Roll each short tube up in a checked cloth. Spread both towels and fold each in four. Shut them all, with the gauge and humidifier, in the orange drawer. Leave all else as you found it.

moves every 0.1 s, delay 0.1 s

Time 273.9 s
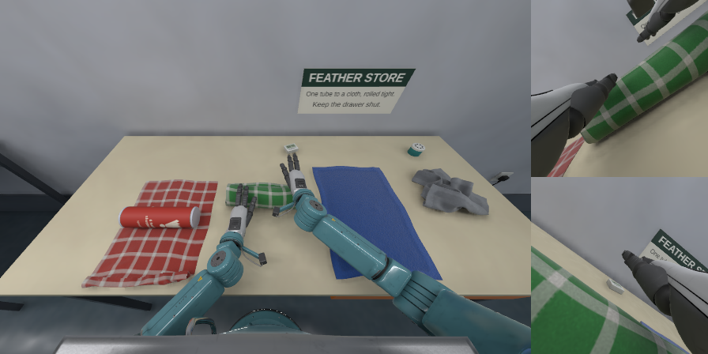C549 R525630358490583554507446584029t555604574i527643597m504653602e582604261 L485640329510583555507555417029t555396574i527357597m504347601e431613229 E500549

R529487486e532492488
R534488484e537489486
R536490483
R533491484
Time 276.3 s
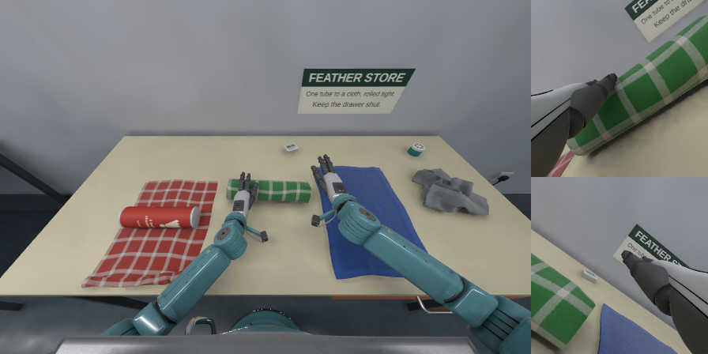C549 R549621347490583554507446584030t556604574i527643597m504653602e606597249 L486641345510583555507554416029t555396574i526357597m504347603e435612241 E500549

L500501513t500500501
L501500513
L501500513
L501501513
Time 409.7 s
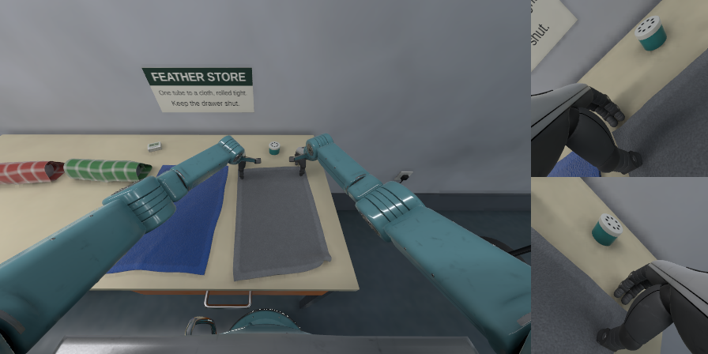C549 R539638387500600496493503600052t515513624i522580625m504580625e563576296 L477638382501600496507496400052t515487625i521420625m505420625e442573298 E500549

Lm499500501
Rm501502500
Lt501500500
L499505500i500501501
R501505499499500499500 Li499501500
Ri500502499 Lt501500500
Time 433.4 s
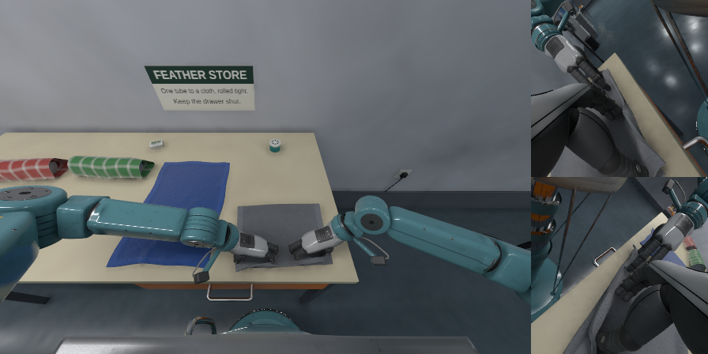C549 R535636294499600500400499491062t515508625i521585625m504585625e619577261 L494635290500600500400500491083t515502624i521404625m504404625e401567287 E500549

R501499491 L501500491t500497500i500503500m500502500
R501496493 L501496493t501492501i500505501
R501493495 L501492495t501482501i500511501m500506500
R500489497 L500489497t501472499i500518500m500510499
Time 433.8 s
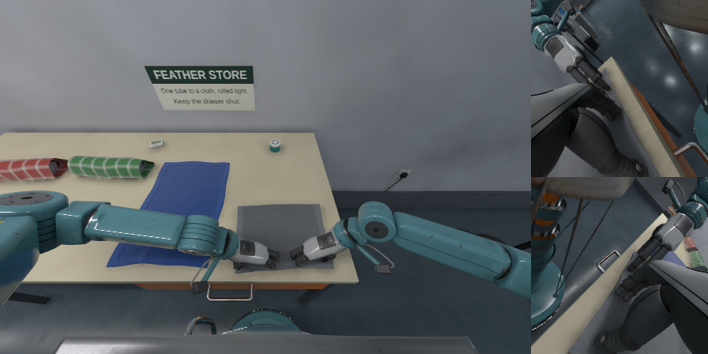C549 R535635290499600500400499491062t515508625i521585625m504585625e620576259 L495635286500600500400500491078t515499624i521407626m504406625e401569286 E500549

R500486498 L500487497t501477498m500509499e499491504
R500488498 L500488498t499512499i500493499m500498500e499491504
R500492499 L500491499t499521500
R500496500
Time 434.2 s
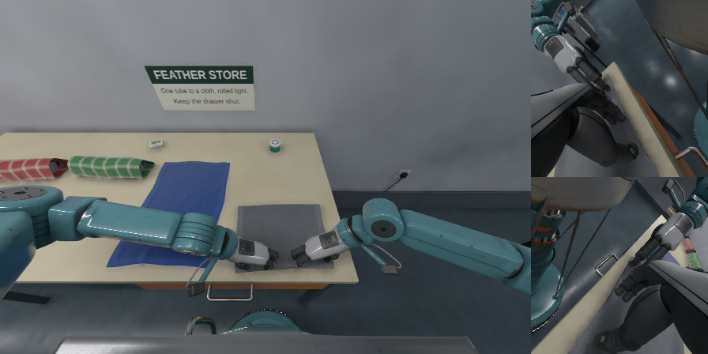C549 R535630289499600500400499492062t515508625i521585625m504585625e622575259 L495630285500600500400500491046t516478624i521420626m504414625e400566287 E500549

hold
hold
hold
R496498508 L499499502500501499500
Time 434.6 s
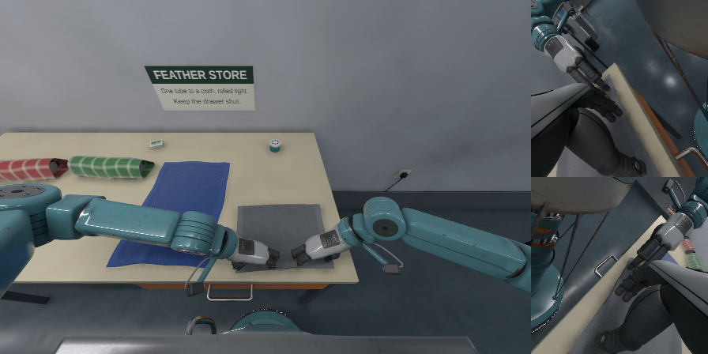C549 R535629289499600500400499492062t515508625i521585625m504585625e622574260 L495629285500600500400500491072t515497624i521409625m504409625e400566287 E500549

R492495518 L497498503t500499500i500501500m500501500
R487492527 L495497504500500499500
R484491533 L495497505500500498500
R481492534501501499500 L495497505500501498500i500501500m500501500
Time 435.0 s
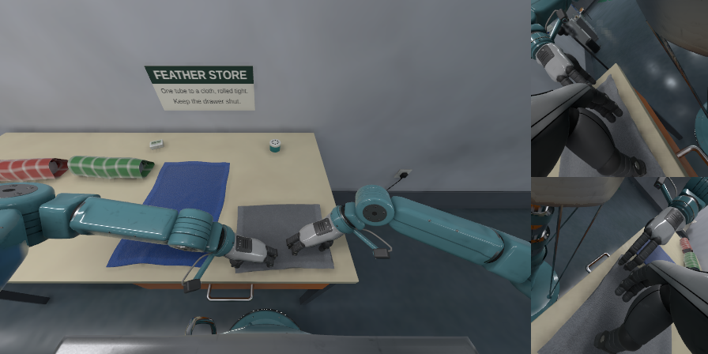C549 R531627297499600499400499491062t516508625i521585625m504585625e618576265 L493628286501600500400501492071t515496624i521410625m504410625e398564287 E500549

R480493532 L494497505500501498500t500499500
R479495529 L494498505500501498500i500501500m500502500
R479496526 L494499504m500501500
R478498523500501500500 L495500504500501499500t500499500i500501500m500501500
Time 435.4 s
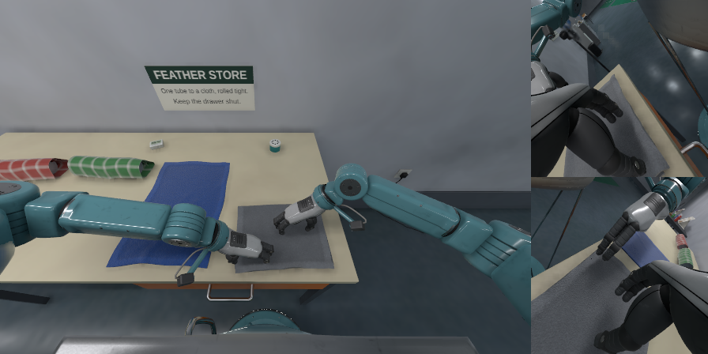C549 R523624310500600500400500492062t516508625i521585625m504585625e608578276 L491627288504600500400504493069t515495624i521411625m504411625e395562286 E500549

R477499520500501499500 L495500504500501498500
R475500519 L495500503t500495500i500503500m500502500
R474501518501501498500 L495501503500500499500t500499500i500501500m500501500
R474502517 L496501503500500498500t500499500i500501500m500501500
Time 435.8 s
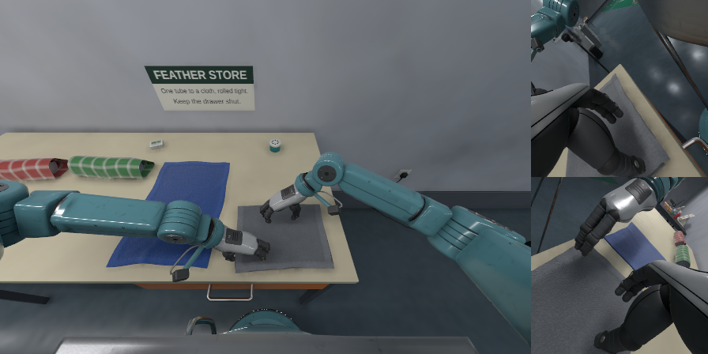C549 R513624319501600500400501493062t516508625i521585625m504585625e597579284 L489627290506600500400506494065t515493624i521413625m504412625e393560285 E500549

R473502515501500498500 L495502503m500501500
R472503514 L495502502500501499500
R470504513500501498500 L496503502500501499500t500499500
R470506512 L496503503i500501500m500501500
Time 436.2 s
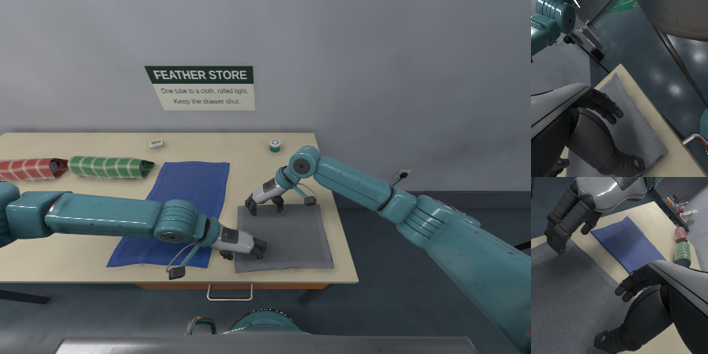C549 R501625326504600500400504494062t516508625i521585625m504585625e584579290 L487628291508600500400508495064t515493624i521413625m504413625e392559283 E500549

R469506510501500499500 L496503502500500499500
R471506507501500499500 L496503502500500498500
R475506505501501498500 L497503501
R481506503 L498503501
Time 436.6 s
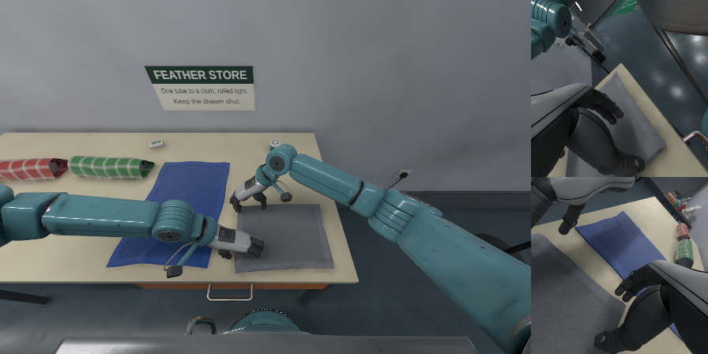C549 R489627329507600500400507494062t516508625i521585625m504585625e570579294 L486629292511599500401511495063t515492624i521414625m504414625e390558282 E500549

R486504501 L499502501
R493502501
hold
hold
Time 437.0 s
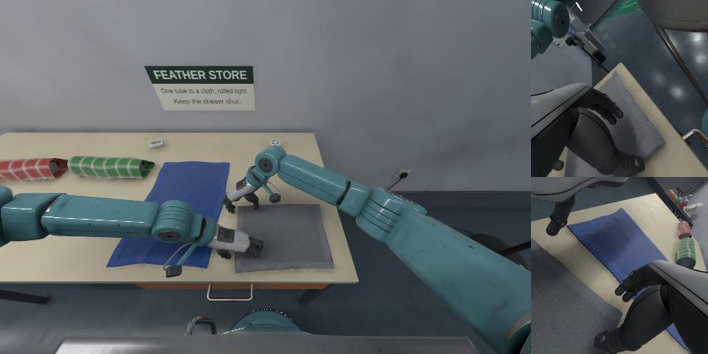C549 R484629330508600501400508495062t516508625i521585625m504585625e563578295 L485630292511599500401511495063t515492624i521414625m504414625e390559282 E500549

hold
R500503499 L500503499
R499506498 L500505499
R498508498 L500507500
R498509498 L500509500
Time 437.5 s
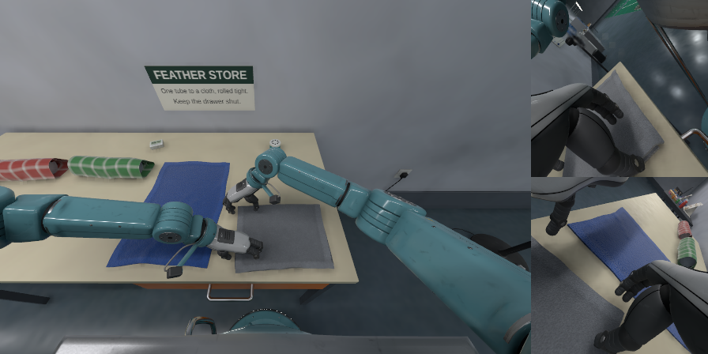C549 R483631330507600501400507495062t516508625i521585625m504585625e563579294 L485631292511599500401511495063t515492624i521414625m504414625e390559282 E500549

R499509498 L500509500501500500500
R500508499 L500507500
R500507500 L500506500
R500506500 L500505500
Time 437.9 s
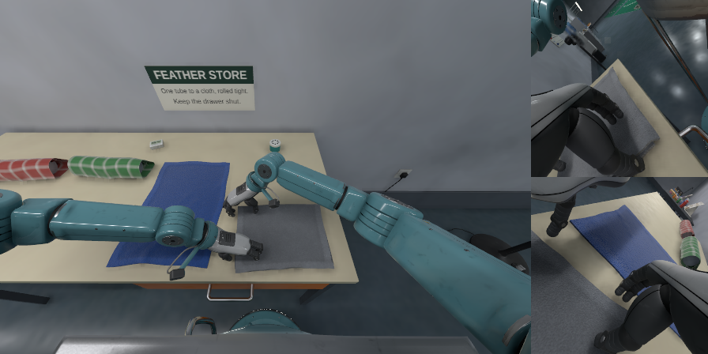C549 R483634329507600501400507495062t516508625i521585625m504585625e562580293 L485635292511599501401511495063t515492624i521414625m504414625e391561282 E500549

R500505500 L500504500
R500504500 L500503500
L500503500
R500502500
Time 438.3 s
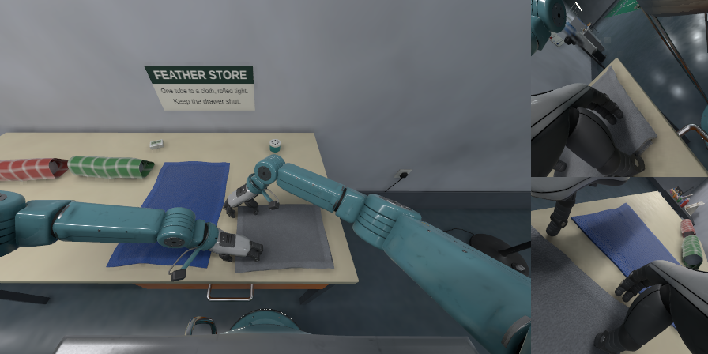C549 R483636329507600501400507495062t516508625i521585625m504585625e562581293 L485636292511599501401511495063t515492624i521414625m504414625e391562281 E500549

hold
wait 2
L500501500
R500502500
R500504500 L501502500
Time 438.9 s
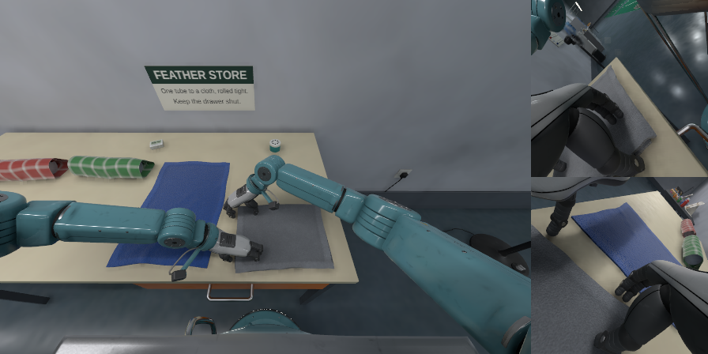C549 R483636329507600501400507495062t516508625i521585625m504585625e562581293 L485637292511599501401511495063t515492624i521414625m504414625e391562281 E500549

R500504500 L501502500
R500504500 L500502500
R500504500 L500502500
R501504499t499500500 L500502500
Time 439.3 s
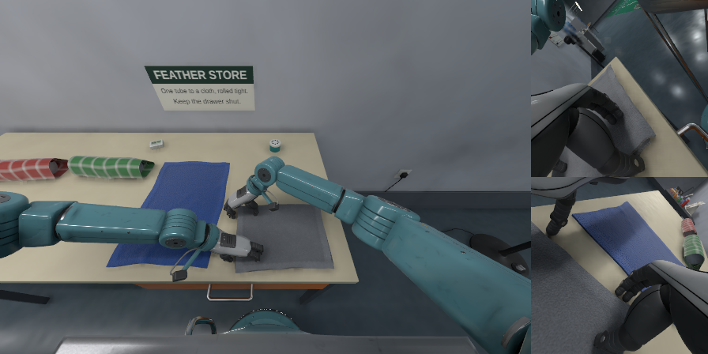C549 R483638329507600501400507495062t516508625i521585625m504585625e561582292 L485637292511599501401511495063t515492624i521414625m504414625e391563282 E500549

L500503500
Ri500501500
R501504500
Rt500501500
Ri500502501m501501501 L500503500
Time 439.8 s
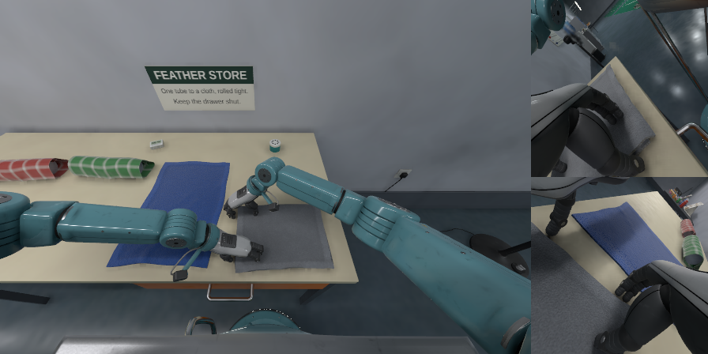C549 R483638329507600501400507495062t515508624i521584625m504585625e561582292 L485638292510599501401510495063t515493624i521414625m504414625e392563282 E500549

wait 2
Ri500503500m500501500 Lt500498501
R501505500499500499500
R501504500499500500500 L500503500500500501500
R501504500500500501500i500503499
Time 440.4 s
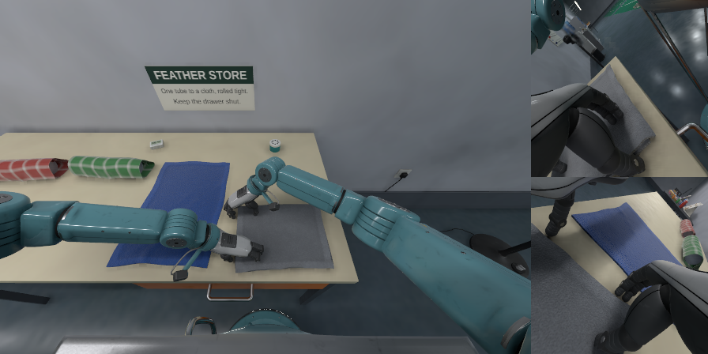C549 R483638329506600500400506495062t515508624i521584626m504585625e561582292 L485637292510600501401510495063t515493625i521414625m504414625e392563282 E500549

hold
L499503500
Rt500502500i500499500
Lt500498499
Li501501500
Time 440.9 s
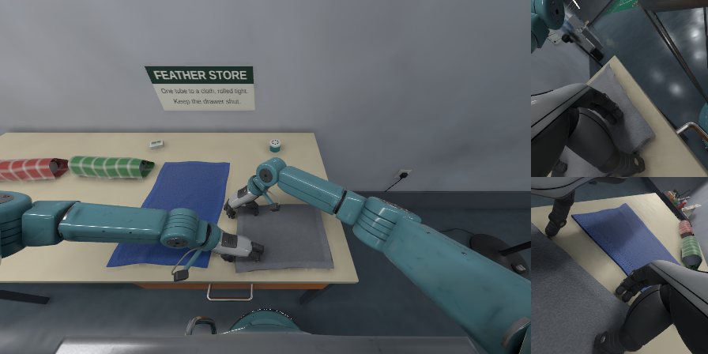C549 R483638329505600501400505495063t515508624i521587625m504585625e562582292 L485638292509600501401509495063t515492625i521414625m504414625e392563282 E500549

hold
hold
hold
Rm499501500 L500503500499500500500m500501500
L500503500499500501500
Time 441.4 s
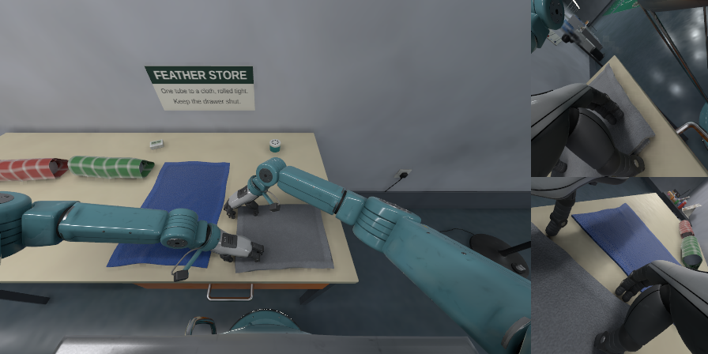C549 R483638329505600501400505495063t515508624i521586625m504585625e562582292 L485638292509600501401509495063t515492624i521414625m504414625e392563282 E500549

hold
Rm500501501 Lt501497501
hold
R501504500
Rt500503500 L500504500
hold
Li500500501
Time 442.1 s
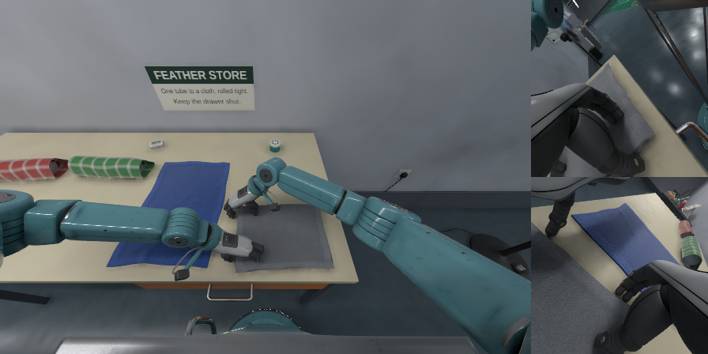C549 R483638329505600501400505495062t515508624i521586625m504585625e562582292 L486638292508600501400508495062t515492625i521415625m504415625e393563283 E500549

L499504500500500500500m500500501
Li499500500
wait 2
L500503500500500501500i500499500
Lm500499500
hold
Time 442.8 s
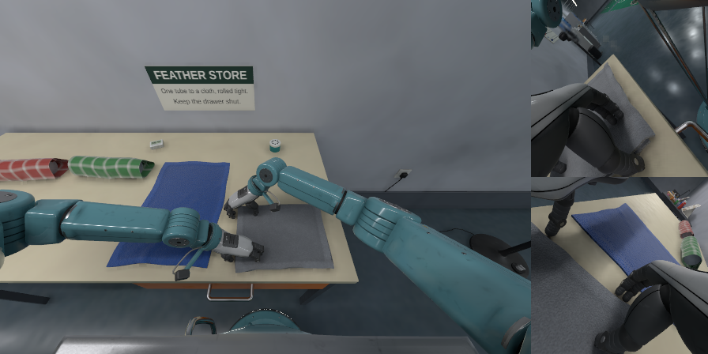C549 R483638329505600501400505495062t515508624i521586625m504585625e562582292 L486638292507600501400507495061t515491625i521414626m504415626e393563283 E500549

Rt500502500i500499500m501500500 Lt500497500i500502500m500502500
R502504500t500506500i500496500m500498500 L500503500
R503503500t501513499i500492500m500496499 L501504500t500489499i500508500m500505499
R503503500t501523497i500486499m500492499 L502503500t501478497i500514499m500508498
R502503500t501524497i500485499m500491499 L502503500t502467493i500522497m500513498
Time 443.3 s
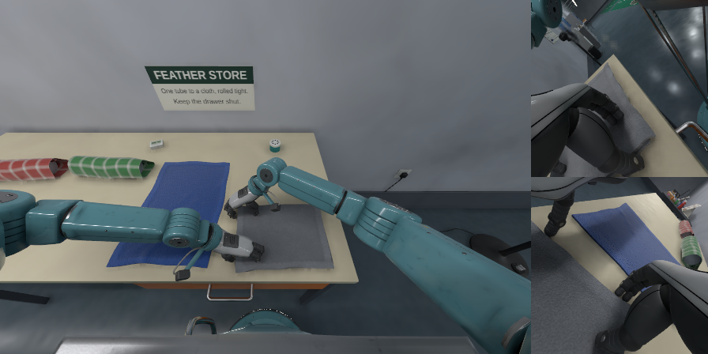C549 R483638329505600501400505495057t515511624i521582625m504584625e562582292 L486638292507600501400507495057t515489625i521417626m504416625e393564283 E500549

R502503500t502528493i499482496m500488498 L501503500t502473493i500520496m500513498
R502503500t501515497i500489498m500490499 L501503500t501486496i500513497m500509499
R503503500t500504500i500496500 L501503500t500502501i500502500m500502501
R503502500500500501500t499497502i500499501m500497501 L501503500t499514504i500494502m500496502
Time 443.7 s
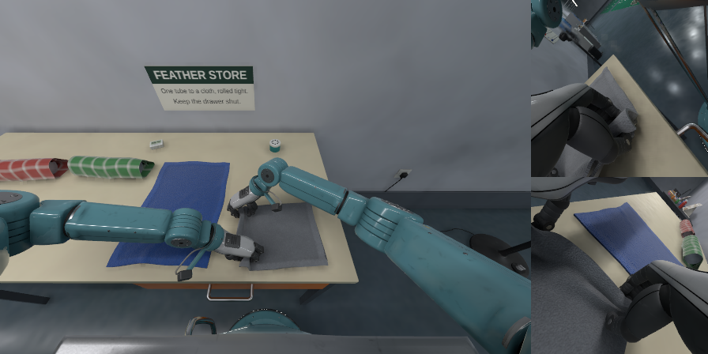C549 R484638329506600500400506495015t517537620i521565623m504571623e563583292 L487638292507600501400507495010t517459619i521436623m504431623e394564283 E500549

R503503500t499493503i500502501m500500501 L501502500t498520505i500489503m500493503
R503503501t499488503i500505501m500502501 L502503500i500491502m500495502
R504504501t499485503i500507501m500504501 L502503501i501492502m500496502
R505504501i500504501m500501501 L502503501t500501500i501497501m500500501
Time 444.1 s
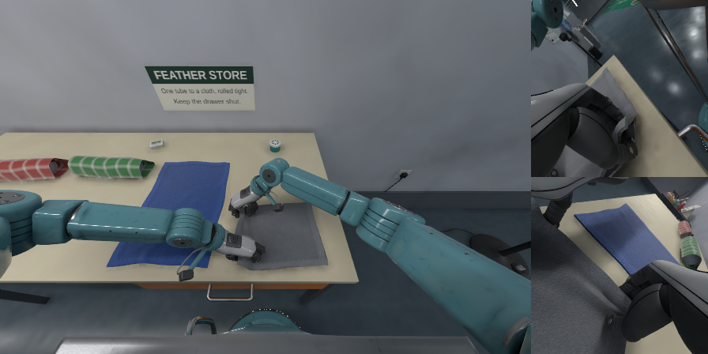C549 R485638329504600501400504495020t516534622i521568625m504570624e564583292 L488638292507600501400507495033t515477624i521430625m504428625e395565284 E500549

R505504500t499489502 Lt500499500
R505505500t499495502i500497500m500497500 L502504500t500496500i500502500m500502501
Rt500502500i500496499m500499499 L502504500t501493499i500504499m500501500
R505504501t501512498i500491498m500496499 L502503500t501482496i499510498m500504499
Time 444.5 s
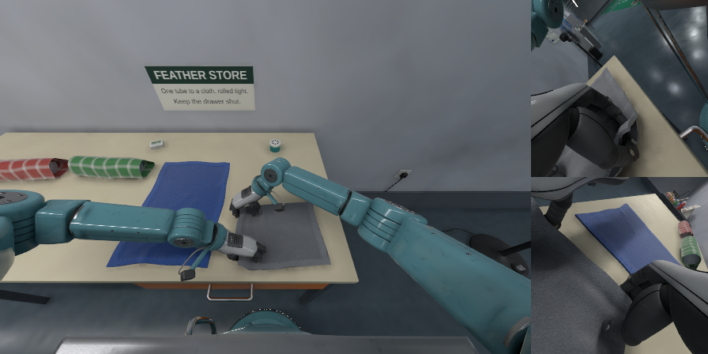C549 R486638329505600501400505495030t516526624i521571626m504571625e565583292 L489638292508600501400508495033t515478624i521430625m504430625e395565284 E500549

Rt502522494i500485496m500493498 L501503501t503473491i499517495m500507497
R503504500t503528490i499482494m500491497 L501504501t503473489i499519494m500509497
R503504500t502523490i499484494m500491497 L501503500t502480492i500515495m500508498
R503503500t502519492 L501503500i500514495m500507499
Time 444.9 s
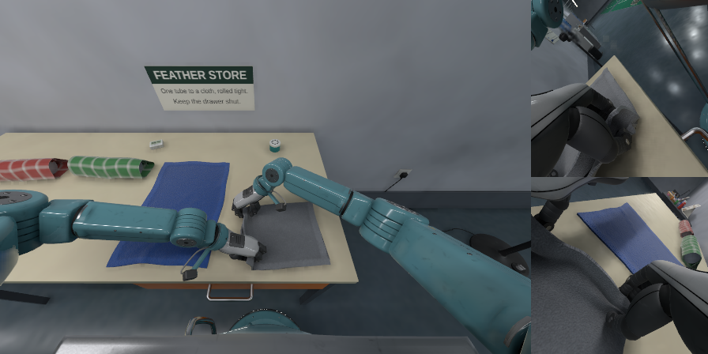C549 R487638329505600501400505495009t517540621i521563624m504565623e566583291 L490638292507600501400507495006t516459620i520439623m504436623e396566284 E500549

R503503500i500484494m500494498 L502503500t502483493i500515495
R503503501t502518492i500483494m501494498 L502503500t502482492i499516494m501507498
R504504501t502519492i500482494m501493498 L502504500t502481492i499517494
R504504500 L502504500t502480491m500507498
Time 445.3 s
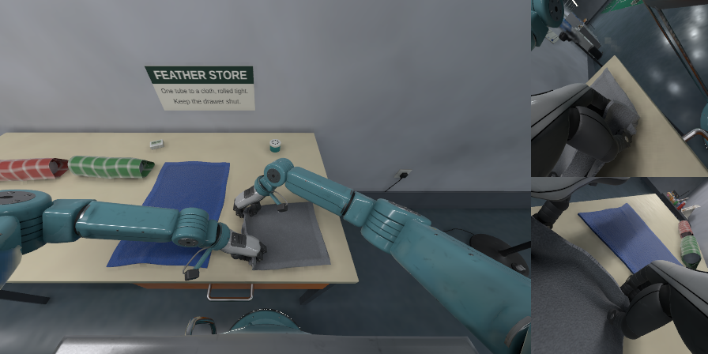C549 R488638329504600501400504495006t517542620i521563624m504563623e566583291 L491638293507600501400507495004t516459621i521440624m504439623e397566285 E500549

R505504500i499481494m500492498 L502503500i500517493m500507498
Rt502520491i498480493 L502504499t502479491i500518493m500508498
R505505501m500491497 L502504499i499518493
R505505501t502521490i499479492 L502503499t502478490m500508497
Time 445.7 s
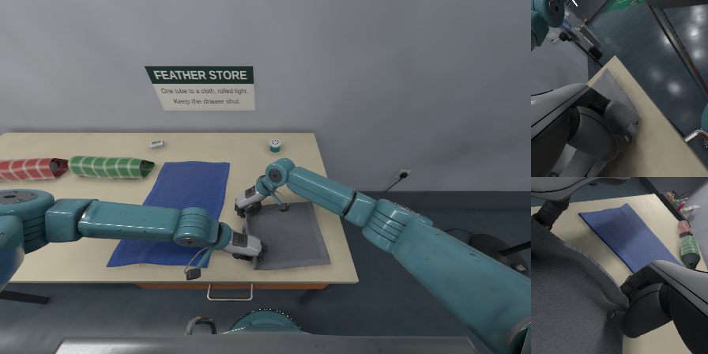C549 R489638329504600501400504495006t517542621i521563625m504562624e567583291 L492638293507600501400507495003t517459621i522441624m504440624e397566285 E500549

R505505501 L502504499t502477490i498519493
Rm500491497 L502504500t502477489i499519492m501508497
R504504500t502522490 Li499519492
Lt502476489i499520492m501509497
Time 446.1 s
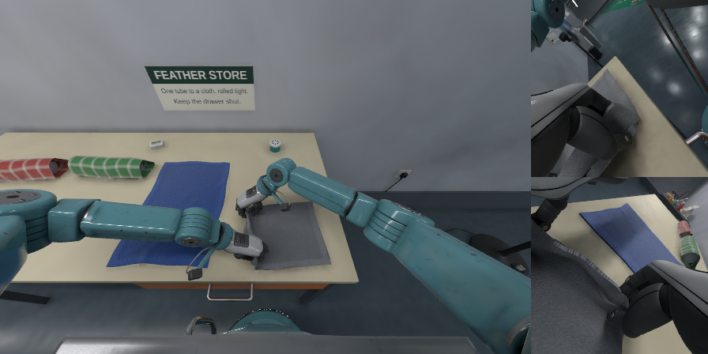C549 R489638330504600501400504495005t517542621i522563625m504561624e568583291 L492638293507600501400507495002t516459622i521442625m504441624e398567286 E500549

R503505500i498479492 L500503500m500509496
Rm501491496 Lt502475488i498520491
Lt501474488m500509496
Rt502523489i499478491
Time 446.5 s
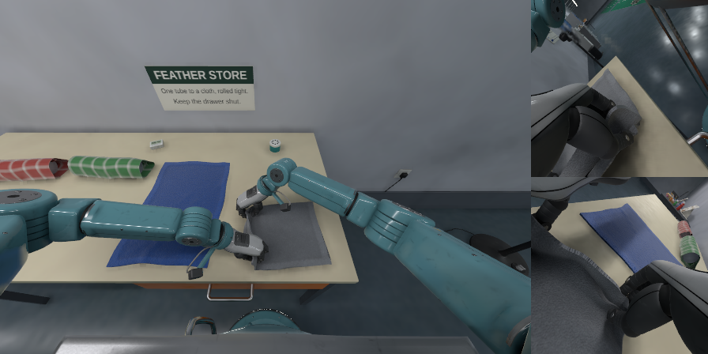C549 R490638329504600501400504495005t517542621i521563625m504560624e568583291 L493638293507600501400507495002t517460622i522442625m504442624e398567286 E500549

Li501520491
hold
Li501521491m501509496
hold
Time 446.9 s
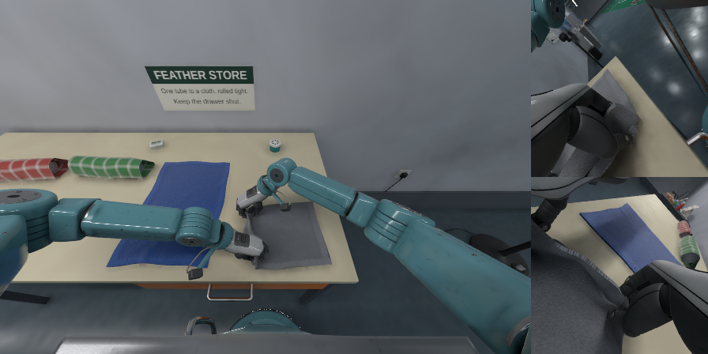C549 R490638329504600501400504495005t517542621i522563625m504560624e568583291 L493638293507600501400507495002t517459623i522442625m504442624e398567286 E500549

L499504499
Lt504474487m500509496
hold
hold
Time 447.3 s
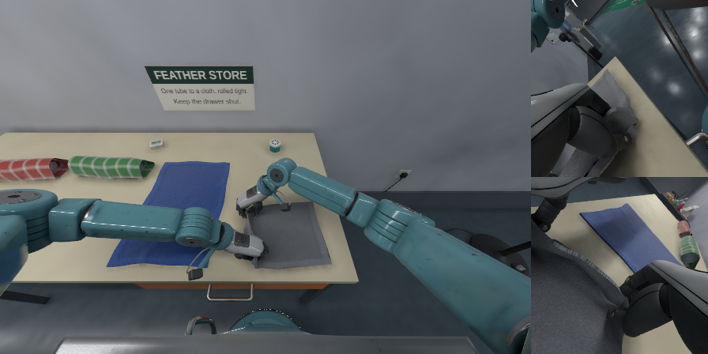C549 R490638330504600501400504495005t517542621i522563625m504560624e568583291 L493638293507600501400507495002t515459623i517443625m504443624e398567286 E500549

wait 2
R503504500499499499500 L499503501
R503502500 L499502501
R502500501 L499499500499499501500
R501496501500499499500 L499497500499498501500
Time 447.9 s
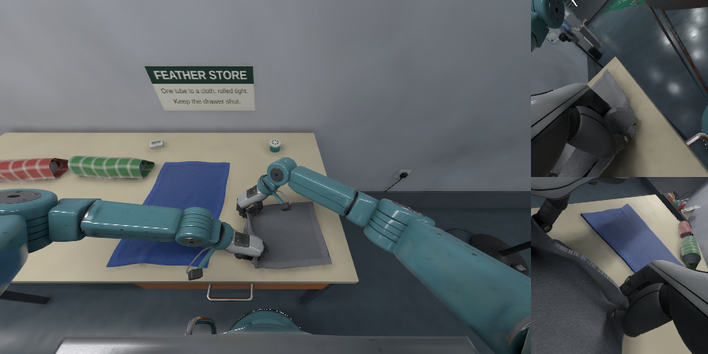C549 R490638329504600500400504494005t517542622i522563625m504560624e568583291 L493637293507600501400507495001t515459623i517443625m504443624e398566286 E500549

R501493500500499499500 L500494501t504473487m501509496
R501490500500499499500 L501491500500499500500
R504488501 L504488500
R506486501 L507487501
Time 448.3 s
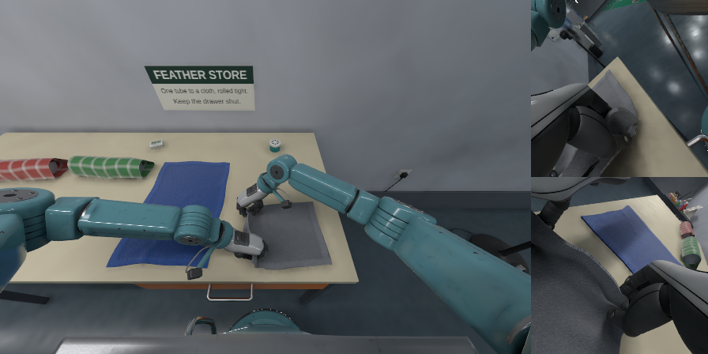C549 R490635329506600500400506493005t517542622i522563625m504560624e568582292 L493635292506600500400506493001t514459623i516443625m504443624e398566286 E500549

R508486501 L509486501i503521491
R509486500500500501500 L510486501500500501500
R511486500499500502500 L512486500500500502500m500510496
R512486501499500503500 L514486500500500503500t502473487
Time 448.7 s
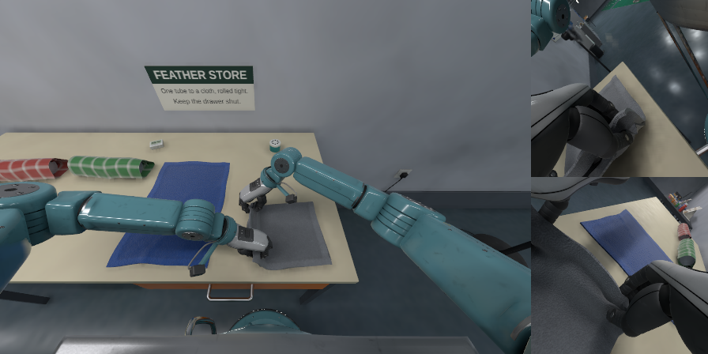C549 R494629330505600500400505493005t517542622i522563625m504560624e572580292 L496629293506600500400506493001t518459623i523443625m504443625e400564288 E500549

R514487502500500504500 L515486501500500503500
R515487501500500504500 L516487501499500503500t501472486
R516490501500500504500 L517489501499500503500i495521490
R517492502499500504500 L518492501500500503500m501509496
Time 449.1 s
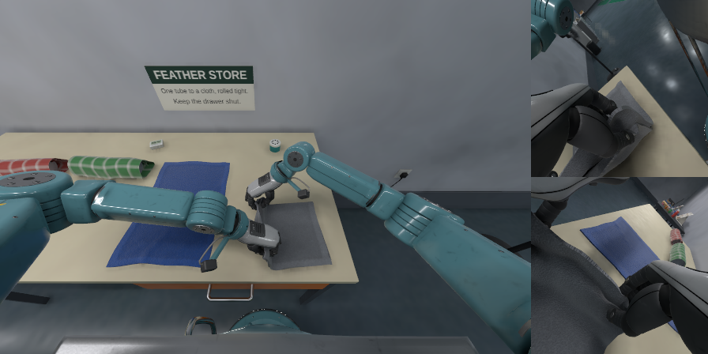C549 R499623330500600500400500493005t517542622i522563625m504560625e579579291 L502623293501600500400501493001t519459623i524443625m503445624e406562293 E500549

R517494501499500504500 L518494500500500503500
R517495501500500504500 L519495501500500503500
R516496501500500504500 L518496501500500503500
R515498502500500503500 L516497501500500503500
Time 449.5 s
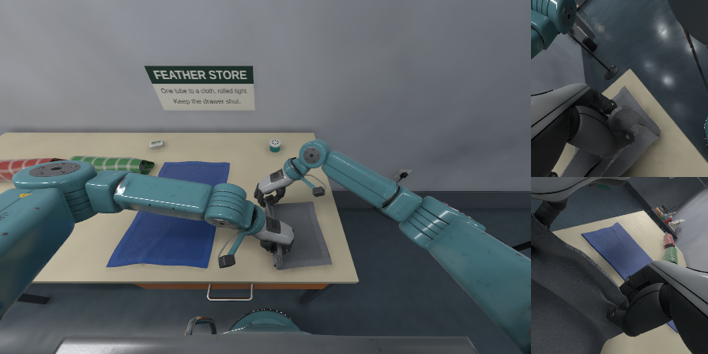C549 R506620330494600499400494493004t517542621i522563626m504560625e586580289 L510620294497600500400497493000t519460623i525443625m503445624e416562298 E500549

R511499501499500502500m500490496 L512499500
R507499501500500502500 L508500500499500501500
R504500501i498477491 L504500500
hold
